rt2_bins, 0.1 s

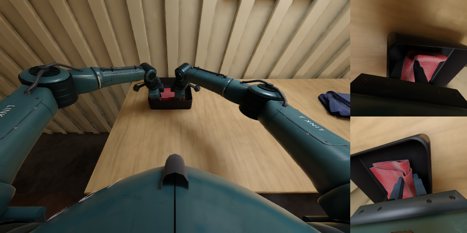R 650 -12 850, 34 13 -93, -94 2 -34, 27. L 647 90 849, 33 -13 -94, 94 -1 33, 27. Base. Head 0 48. Camera 108 0 1287, 67 0 -74, 0 -100 0

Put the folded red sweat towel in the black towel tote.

0 127 128 131 128 128 128 193 128 128 131 128 128 128 192 128 128 128 128 128
